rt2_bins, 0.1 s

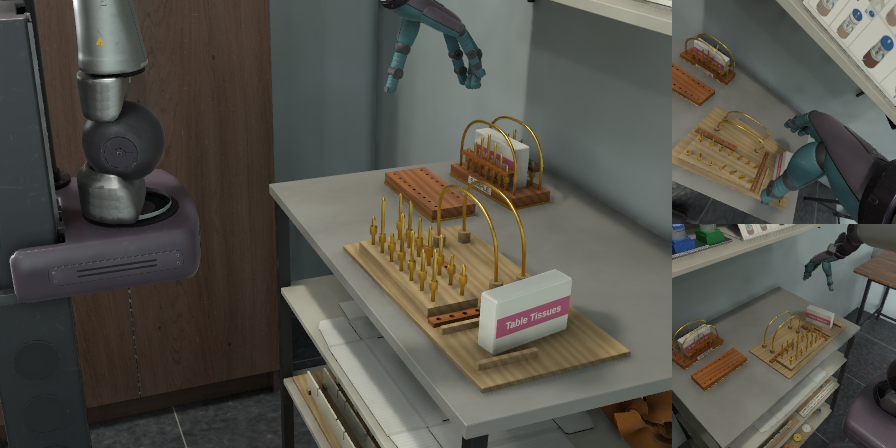R 481 -116 347, 0 0 -100, 100 2 0, 96, tips 15 -12 123, 21 106 124, 4 106 125, -13 107 122, -28 104 102. Base. Camera -50 -1226 668, 30 86 -41, 94 -33 0

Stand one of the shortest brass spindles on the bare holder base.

0 136 114 130 128 128 136 0 128 128 128 128 128 128 128 128 128 128 128 128 128 128 128 128 128 128
